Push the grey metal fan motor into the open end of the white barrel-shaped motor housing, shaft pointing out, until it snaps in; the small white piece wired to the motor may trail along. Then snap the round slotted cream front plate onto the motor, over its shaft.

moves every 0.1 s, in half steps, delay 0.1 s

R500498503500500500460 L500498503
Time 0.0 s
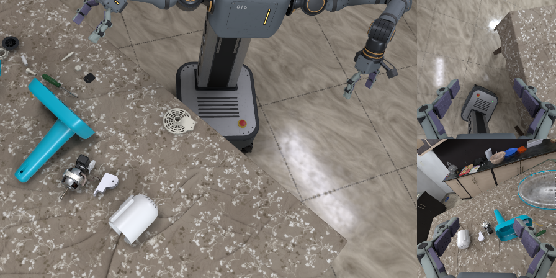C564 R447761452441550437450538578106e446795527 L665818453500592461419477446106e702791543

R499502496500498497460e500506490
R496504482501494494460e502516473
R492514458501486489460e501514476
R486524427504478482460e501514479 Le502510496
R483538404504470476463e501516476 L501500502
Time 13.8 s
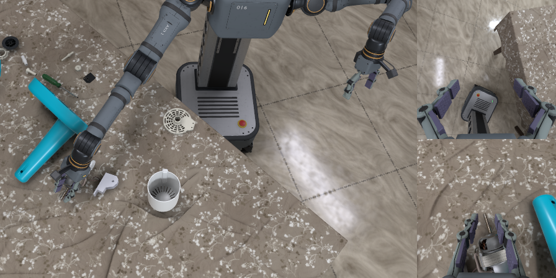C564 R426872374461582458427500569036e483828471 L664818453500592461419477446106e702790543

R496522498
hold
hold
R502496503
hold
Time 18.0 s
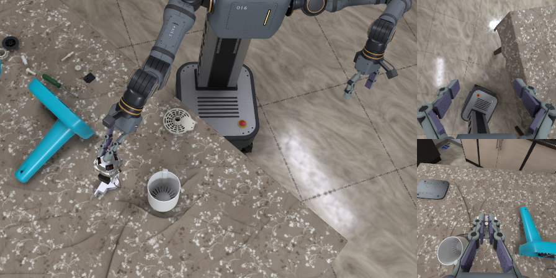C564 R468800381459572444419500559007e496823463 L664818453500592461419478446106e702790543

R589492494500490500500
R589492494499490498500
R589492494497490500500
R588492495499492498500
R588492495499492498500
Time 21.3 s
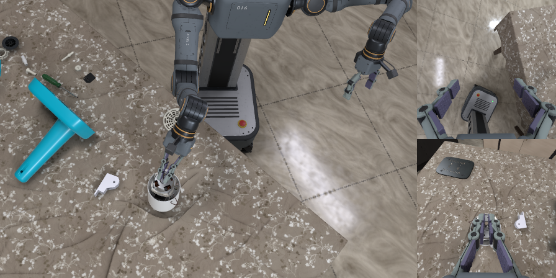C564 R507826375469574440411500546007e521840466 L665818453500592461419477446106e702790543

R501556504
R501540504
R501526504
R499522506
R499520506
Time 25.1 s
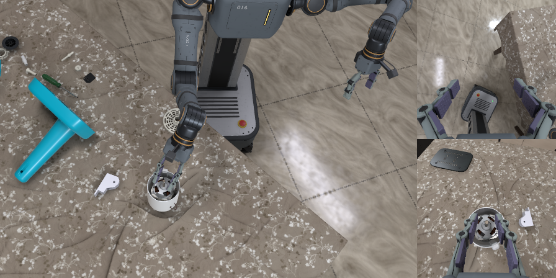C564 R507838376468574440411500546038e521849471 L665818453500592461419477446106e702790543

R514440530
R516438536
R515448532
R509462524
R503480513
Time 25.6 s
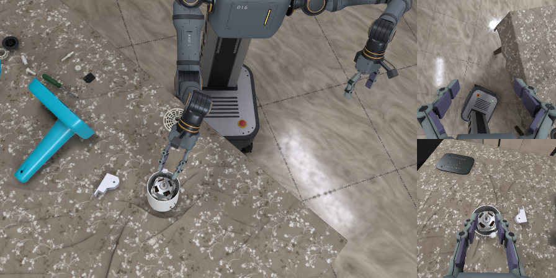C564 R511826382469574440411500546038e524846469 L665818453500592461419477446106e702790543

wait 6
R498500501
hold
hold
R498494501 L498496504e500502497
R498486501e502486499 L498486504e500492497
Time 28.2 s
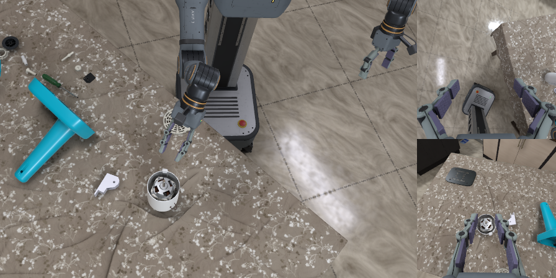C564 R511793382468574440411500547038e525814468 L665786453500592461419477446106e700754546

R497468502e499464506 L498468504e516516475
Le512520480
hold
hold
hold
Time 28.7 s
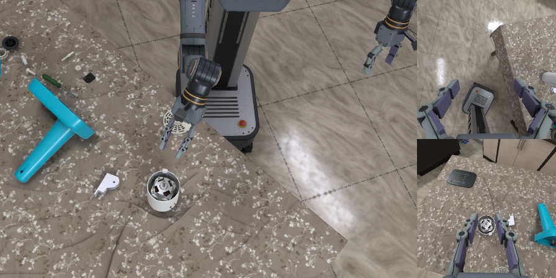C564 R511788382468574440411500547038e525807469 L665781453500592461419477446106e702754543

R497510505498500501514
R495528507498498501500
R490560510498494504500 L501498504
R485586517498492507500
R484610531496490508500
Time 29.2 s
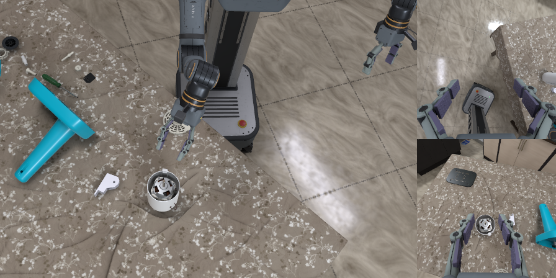C564 R510794383468573439411499545052e524811471 L665781453500592461419477446106e702753543

R483620544495488509500
R486622560493486508500
R492618570495484507500
R495614581497484505500
R497608586497484505500
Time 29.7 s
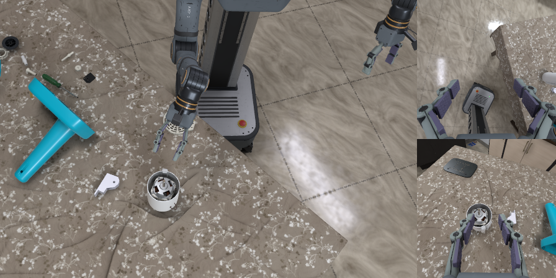C564 R508820394470568433407495536052e519830492 L665781453500592461419477446106e702753543

R502604593497484505500
R505598597497484502500
R509594602497482500500
R512590605497482500500
R515586610499482498500
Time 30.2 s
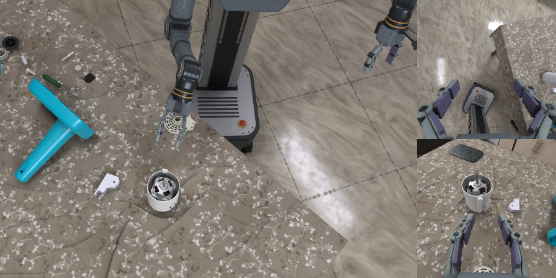C564 R509842414477565428403493524052e513841524 L665781453500592461419477446106e702753543

R518582613498482497500
R520576616498482494500
R523572617498482494500
R525562613498484491500
R524552605498484491500
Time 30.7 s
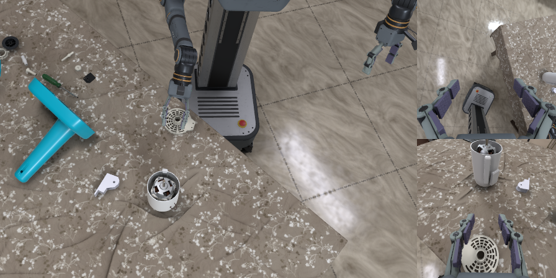C564 R514859439489564424401496511052e507835558 L665781453500592461419477446106e702753543

R520538584499488493500
R516526559499490496500
R509514531
R503506513500498497500
hold
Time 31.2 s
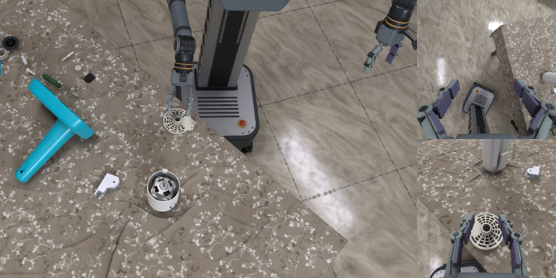C564 R518866453497564423400499504052e506825576 L665781453500592461419477446106e702753543

hold
hold
R498504501
R498512501
R497526502
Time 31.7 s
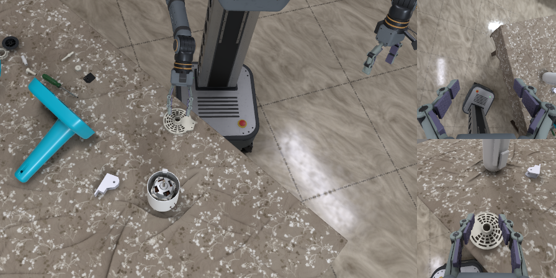C564 R518867453497564423400500504052e505824576 L665781453500592461419477446106e702753543

R496536501
R496546501
R496548501
R497544502
R500536503
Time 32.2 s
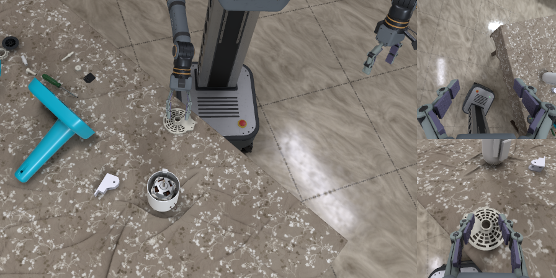C564 R518876453497564423400500504052e507825576 L665781453500592461419477446106e702753543

R500522503
hold
hold
hold
R498500501500500500460
R498498501500500500460
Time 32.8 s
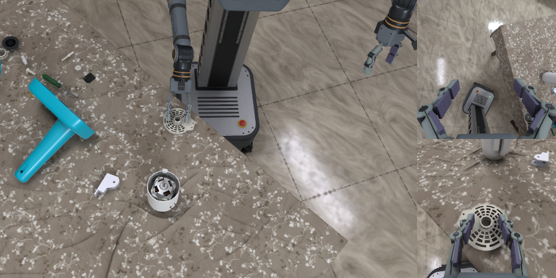C564 R518879453497564423400500504052e508826575 L665781453500592461419477446106e702753543

R498498501500500500460
R498498501500500500460
R498500501500500500469
hold
R498498501
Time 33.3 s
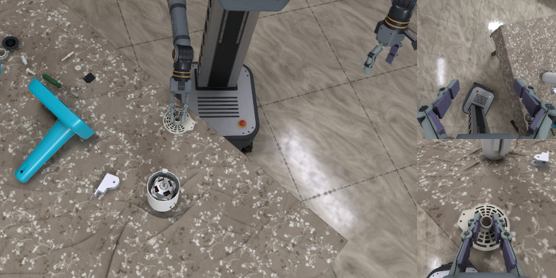C564 R518879453497564423400500504025e508826575 L665781453500592461419477446106e702753543

R497492500
R498482497
R498464491
R498446484
R495424468500502500500
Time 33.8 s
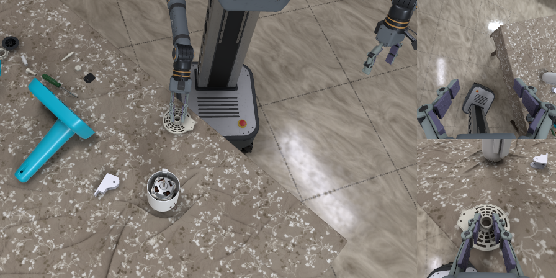C564 R517877452497564423400500504025e507826575 L665781453500592461419477446106e702753543

R491408453500504500500
R490398439500506500500
R490394432500506500500
R489392427498508501500
R490392426498508501500
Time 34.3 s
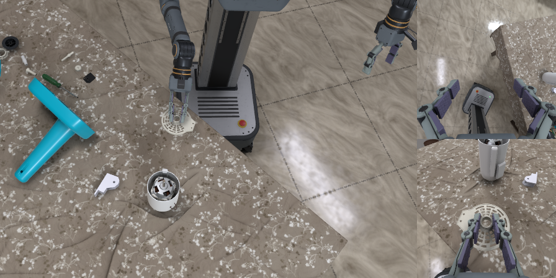C564 R516858442495565424400500507025e500831564 L665781453500592461419477446106e702753543

R490392426497508500500
R490392426499508498500
R488396423500508500500
R486404417500510500500
R486426404498510501500
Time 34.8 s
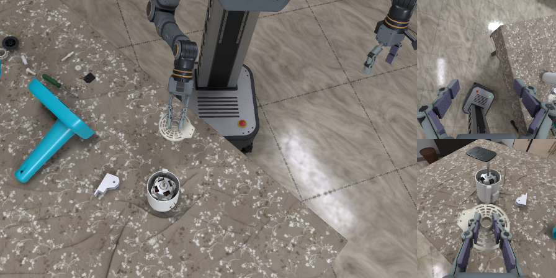C564 R514835425491564424401500512025e497838536 L665781453500592461419477446106e702753543

R486448394498512501500
R486472389498512501500
R485486387497512500500
R484494386497512500500
R484498386497512500500
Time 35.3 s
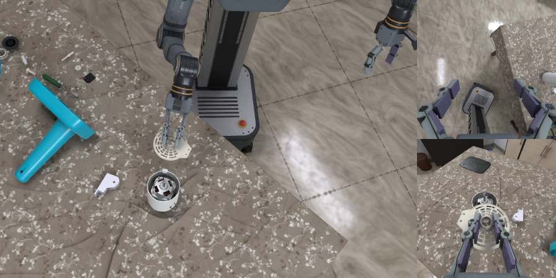C564 R511825402484565425402500520025e508837509 L665781453500592461419477446106e702753543

R486498392498512501500
R487498403498510501500
R489498427498508501500
R493498452
R494500477497502500500
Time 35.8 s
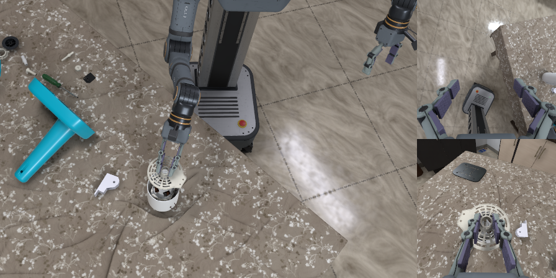C564 R508824379478565427404500529025e514829491 L665781453500592461419477446106e702753543

hold
hold
hold
hold
hold
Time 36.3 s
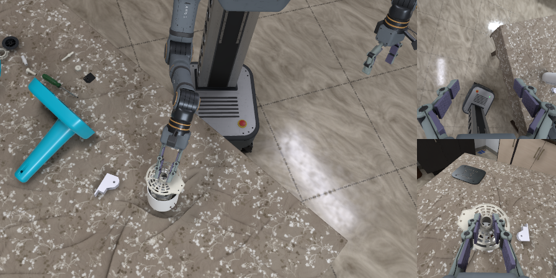C564 R507825376478564427404500529025e514828489 L665780453500592461419477446106e702753543

hold
R502512503501500504500
R505524503502500509500
R505536503
R502538503
R500544503498500501500
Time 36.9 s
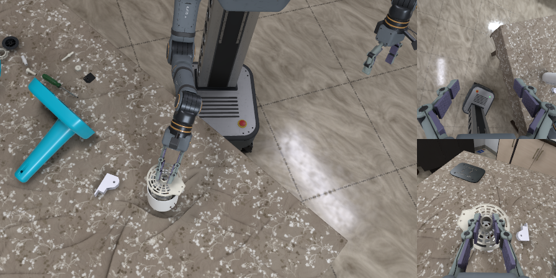C564 R508828376475564427404496529025e517829490 L665780453500592461419477446106e702753543

R498550501
R498552501
R500550503
R500542503
R498532504
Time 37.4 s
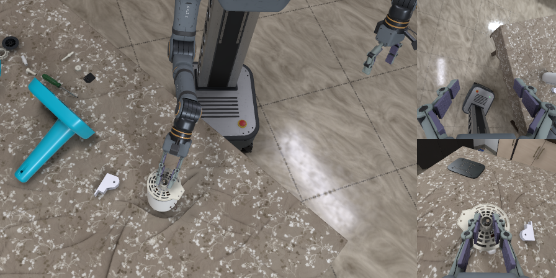C564 R508839376475563427405496529025e517831494 L665780453500592461419477446106e702753543

R497528502
R497528502
R497536502
R498542501
R498544501
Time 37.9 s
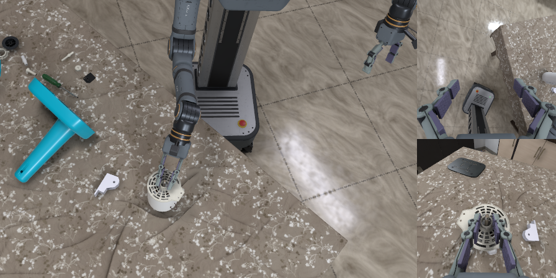C564 R508843376475561425404497529025e517832496 L665780454500592461419477446106e702753543

R497540500
R497528500
R497514500
R497502500
R497490500
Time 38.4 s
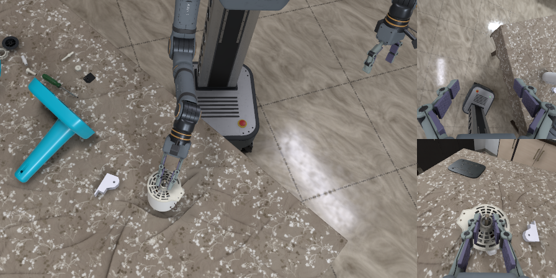C564 R508843376475561425404497529025e517833496 L665781454500592461419477446106e702753543

R498480501
R497474502
hold
R498474504
hold
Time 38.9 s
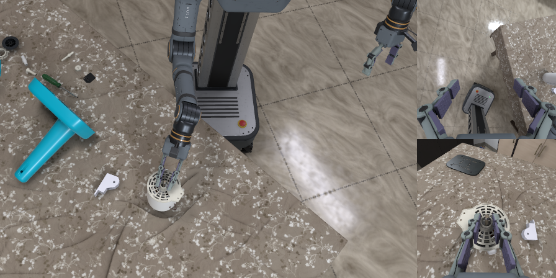C564 R508841376475564428404496529025e517832494 L665781452500592461419478446106e702753543

hold
hold
hold
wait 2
R499498506
R499506506
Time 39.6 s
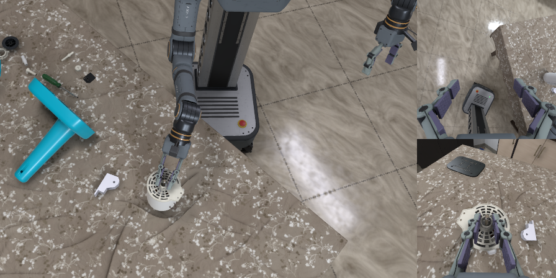C564 R508840376475564427404496529024e517831494 L665780453500592461419477446106e702753543

R501514504
R501514504
hold
hold
hold
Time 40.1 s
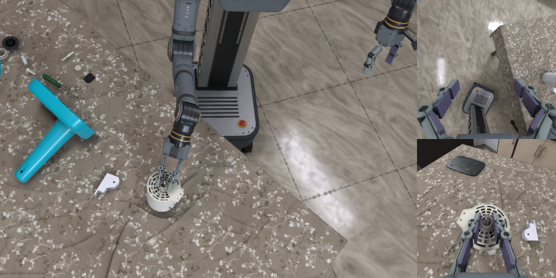C564 R508843376475563427404496529024e517832495 L665780453500592461419477446106e702753543

R500502503
hold
R500502503502500499525
hold
hold
R498500501
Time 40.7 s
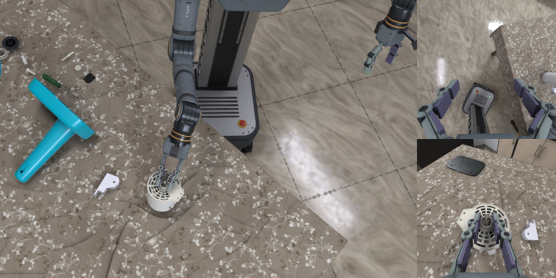C564 R508843376475563427405496529028e517832495 L665780453500592461419477446106e702753543

hold
hold
R497496502
R499490506
R501482512
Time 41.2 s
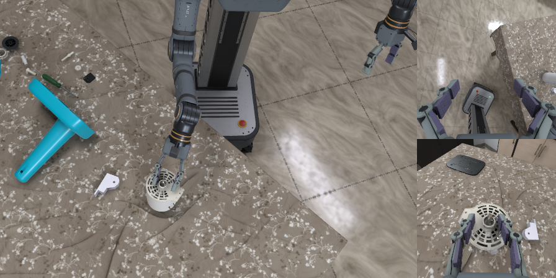C564 R508843376475564427404496529050e517832495 L665781453500592461419477446106e702753543

R505466522
R506450533498502501500
R497434545497508502500
R481430553492518503500
R445436546485536507500
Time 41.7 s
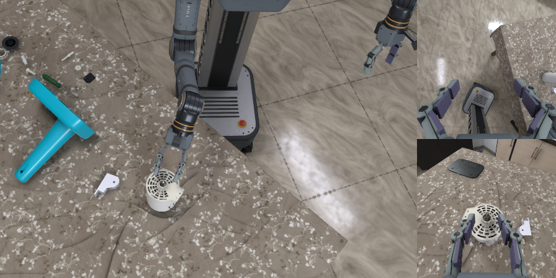C564 R509834382473562427405496532050e518833497 L665781453500592461419477446106e702753543

R413446535476552511500
R394450527467558516500
R391446527458558521500
R399438531450550524500
R412432536444542529500
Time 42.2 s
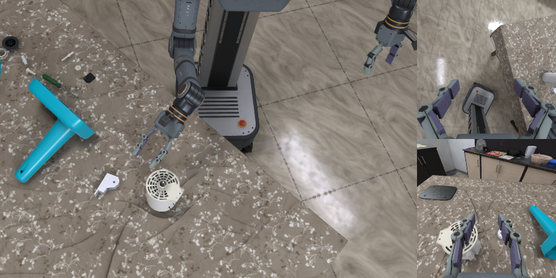C564 R491822389442543431423498564050e518835501 L665781453500592461419477446106e702753543

R432430536440530534500
R453436534438516538500
R483452526440498540500
R512476521443480540500
R542516515453462537500
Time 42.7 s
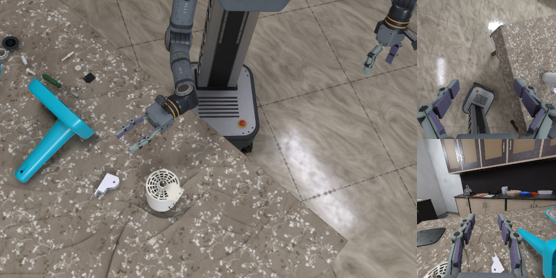C564 R480809396427495432432511572050e514838510 L665781453500592461419477446106e702753543

R567554511465448533500
R580588508481444525500
R580610508494444518500
R573624509506448511500
R566630512512452509500
